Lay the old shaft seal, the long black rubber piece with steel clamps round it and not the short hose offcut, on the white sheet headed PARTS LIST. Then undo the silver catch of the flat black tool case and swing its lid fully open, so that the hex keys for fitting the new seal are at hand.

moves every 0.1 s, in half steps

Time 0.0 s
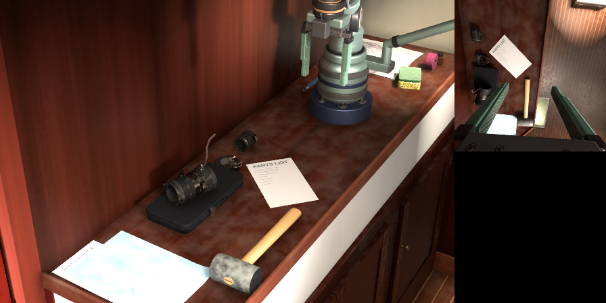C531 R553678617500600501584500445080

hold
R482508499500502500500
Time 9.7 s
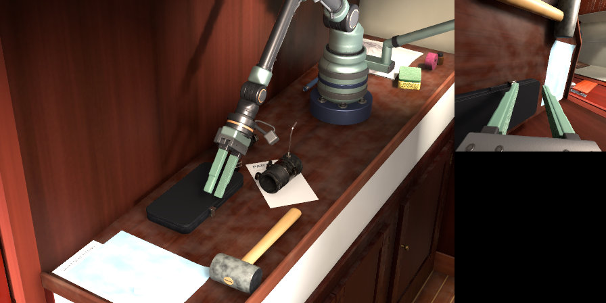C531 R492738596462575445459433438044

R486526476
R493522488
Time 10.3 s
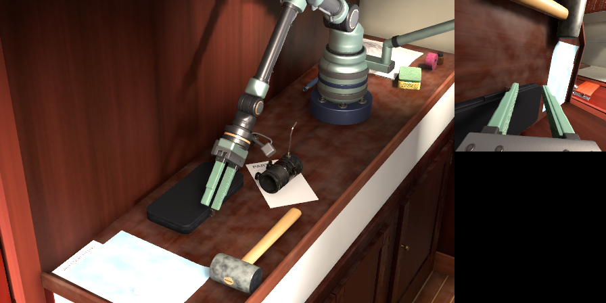C531 R491743593462574445459433438044

R510510494
R508512494
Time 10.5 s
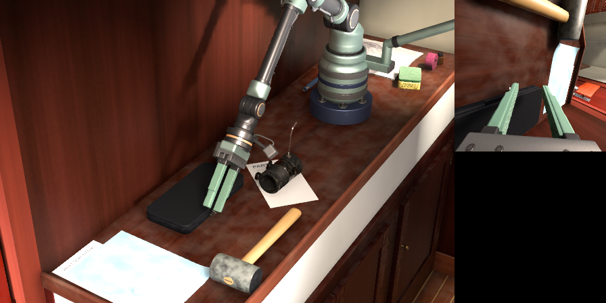C531 R492744592463574444459433438044

R507512497
R506512498500500500500
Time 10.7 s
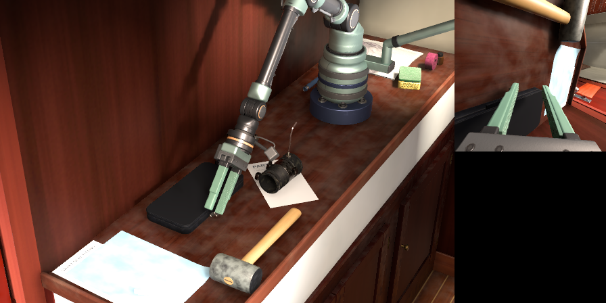C531 R493746592463574444459433438044

R504510498
R506504500500500500500
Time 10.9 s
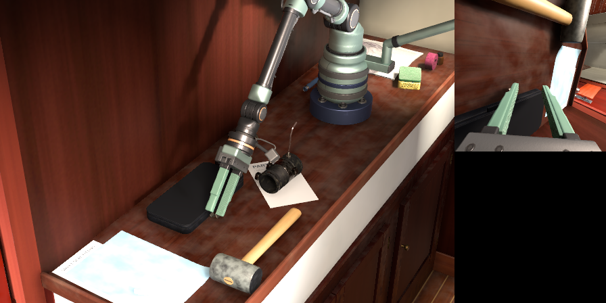C531 R493747591463574444459433438044

R514498503500498500500
R520496518
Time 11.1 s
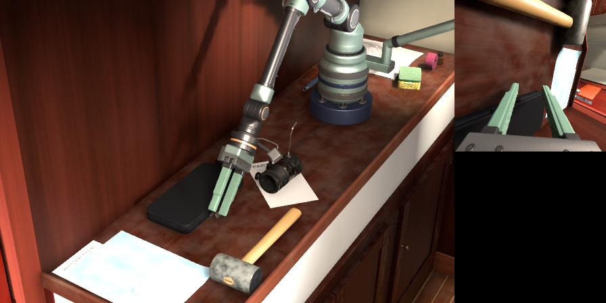C531 R495746592464574444459433438044

R526498541
R525506555500502500500
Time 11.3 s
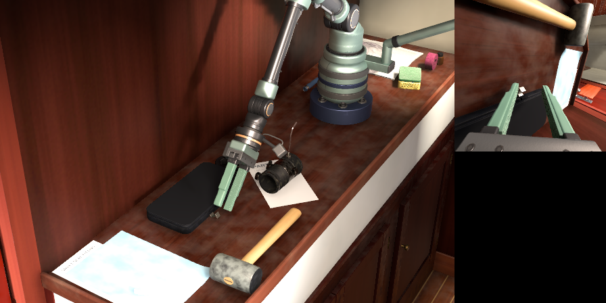C531 R498746598464574444459433438044

R516514554
R509512537
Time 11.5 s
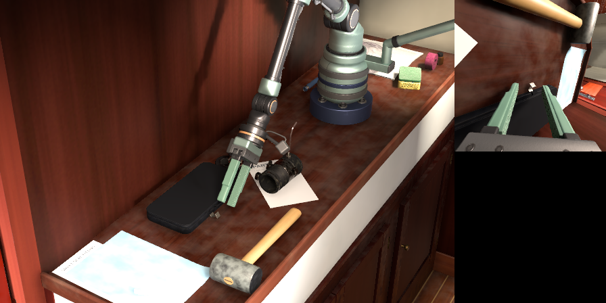C531 R500748603463574444459433438044

R502506516
R500502504500500500500
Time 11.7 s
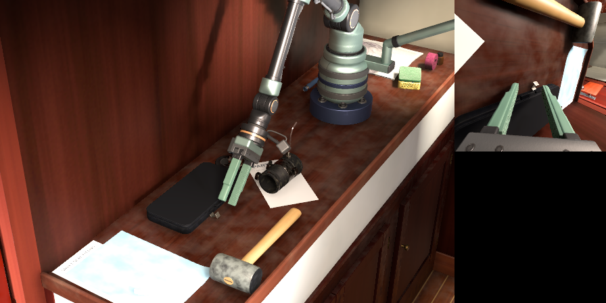C531 R500748604463574444459433438044

hold
hold
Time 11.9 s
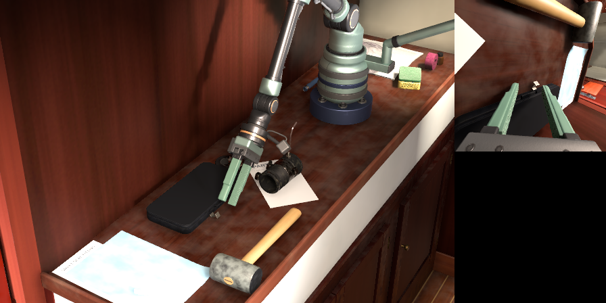C531 R500748604463574444459433438044

R494500502503500501500
R484500509
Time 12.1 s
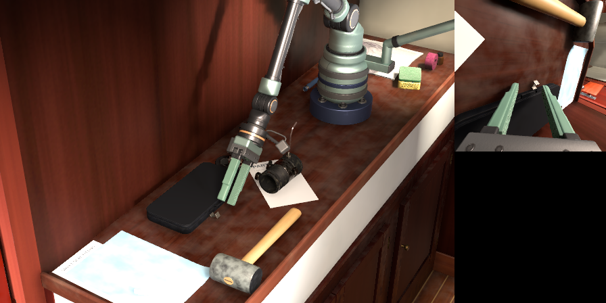C531 R499748605462574445459433438044

R484500509
R489498500
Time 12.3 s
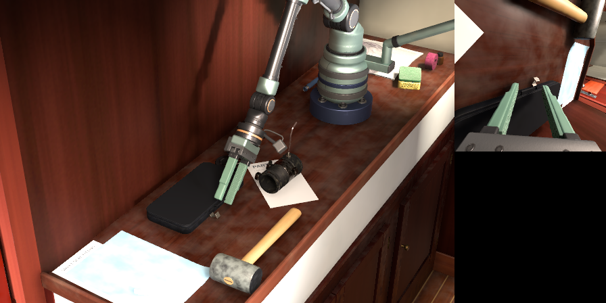C531 R498748605462575445459433438044

R492494497500500500500
R495490498
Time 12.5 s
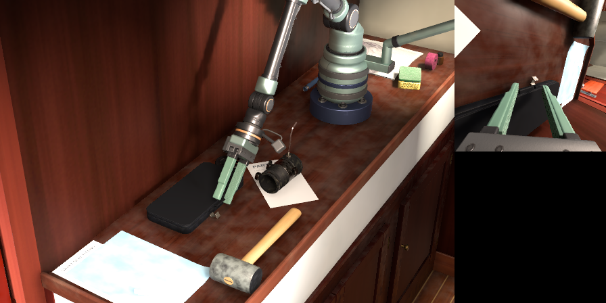C531 R497748605462575446459434438044

R497484497
R497474499
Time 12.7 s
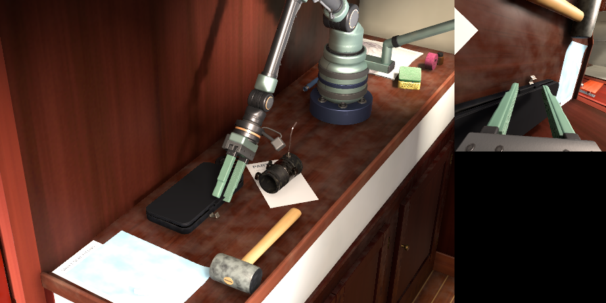C531 R497746605462575446459434438044

R496466502
R493460505501500502500
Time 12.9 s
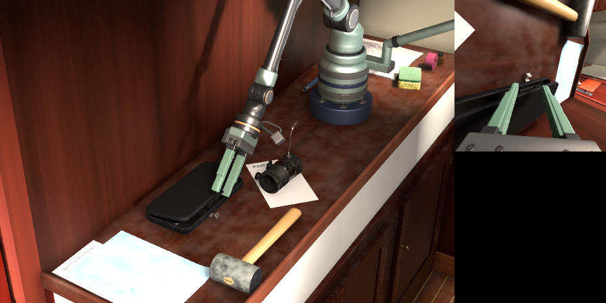C531 R496742605462575446459433438044

R490454506
R484450509501502502500
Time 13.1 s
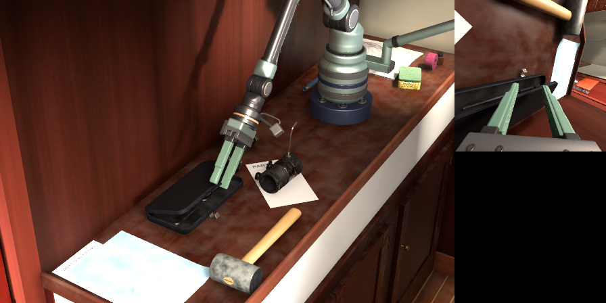C531 R495736606461575446460433437044

R479448511
R474450515501502502500
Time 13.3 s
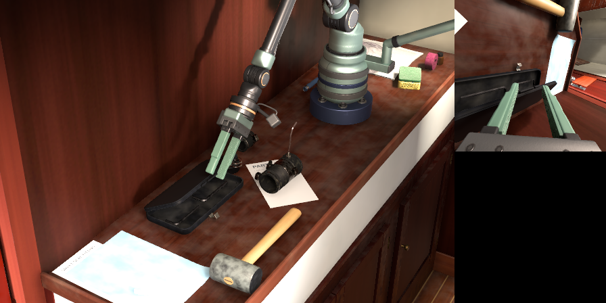C531 R492730607460575447459433437044

R469454519502504504500
R465458521502504504500
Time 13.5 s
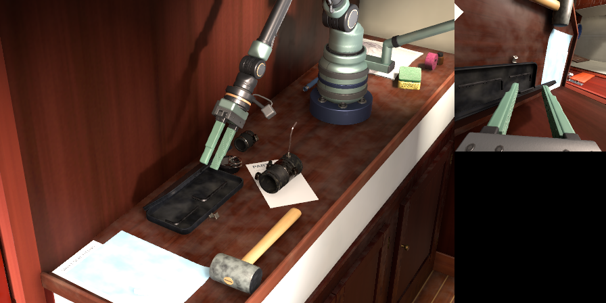C531 R489726610458574448459433438044

R461462525503504503500
R457468527503504503500
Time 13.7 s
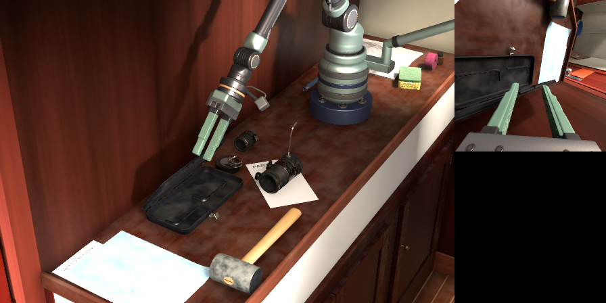C531 R485721612457575449459434437044

R455476527502504506500
R456484529502504506500
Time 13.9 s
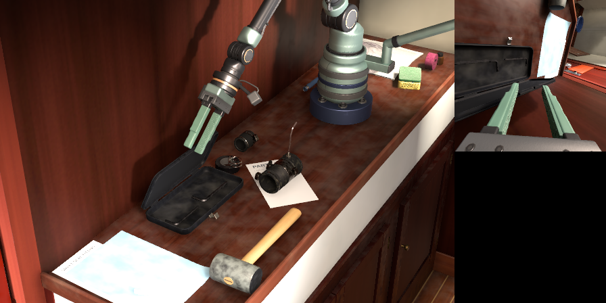C531 R480719615455574451459434437044

R458490528503504503500
R461494525503504503500
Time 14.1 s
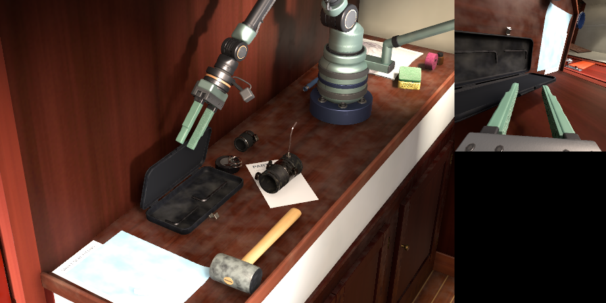C531 R475718618453575452459434437044

R464498524503504503500
R469500519
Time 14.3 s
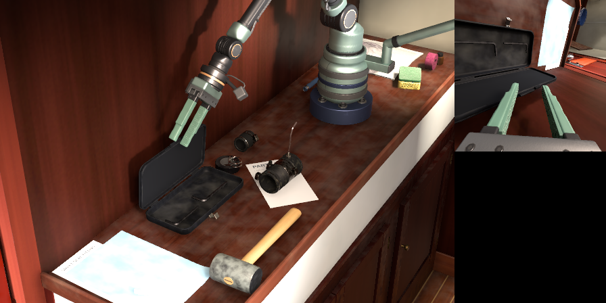C531 R472718620452575454459434437044

R476500516501502502500
R482500514501502502500
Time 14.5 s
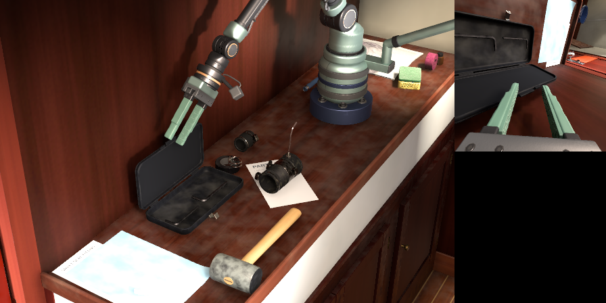C531 R470718622451574454459434437044

R485502511
R490502506
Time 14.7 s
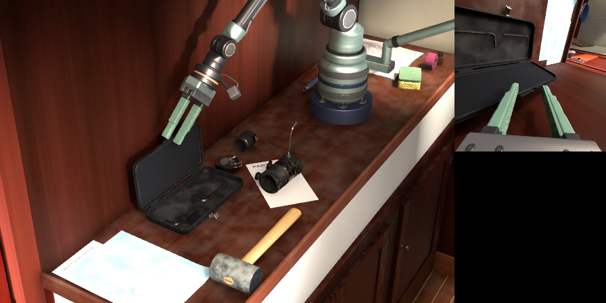C531 R468718623451574455459434437044

R493500505500500500500
hold
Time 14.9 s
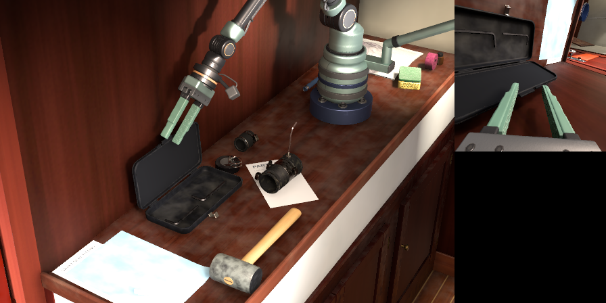C531 R468718623450574455459434437044

R498500501500500500500
hold
R500500500500500500509
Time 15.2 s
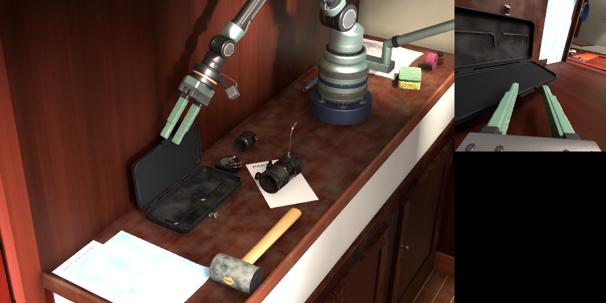C531 R468718623450574455459434437044

R516496491499498498500
R540492477497498497513
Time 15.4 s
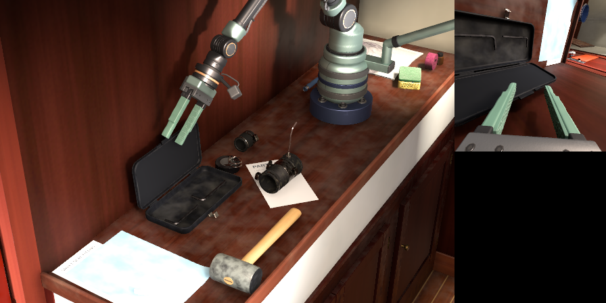C531 R470717622451575454459434437065

R562482472493496494500
R581474477492496492509
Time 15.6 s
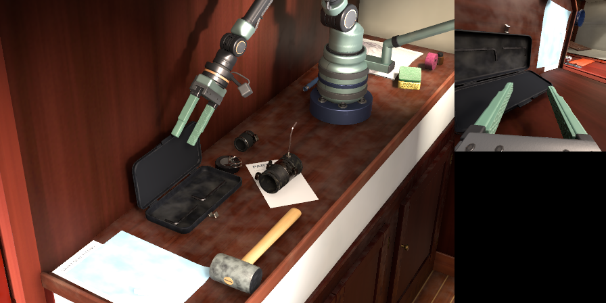C531 R478715619453574452458434438074

R592466481494496492500
R593462485494496492506
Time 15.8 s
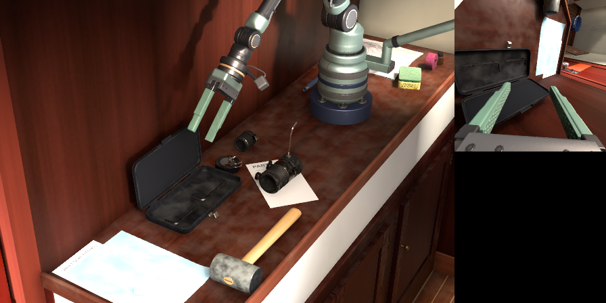C531 R488711617456575450457434439080

R587464490494496492500
R570472492495496493500
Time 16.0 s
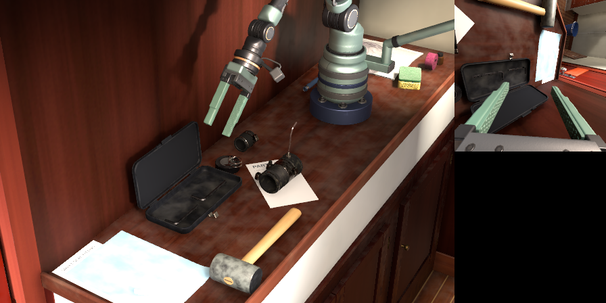C531 R497707617459574447456433440080

R547482493
hold
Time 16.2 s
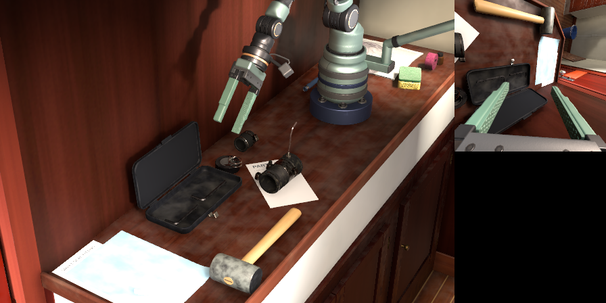C531 R500706616460574446456433440080

R505498496499500498500
R501500497
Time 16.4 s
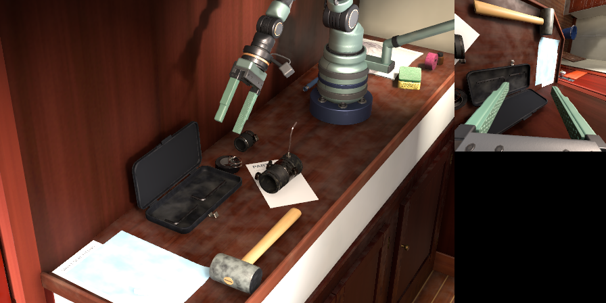C531 R501706616461575446455433441080

hold
hold
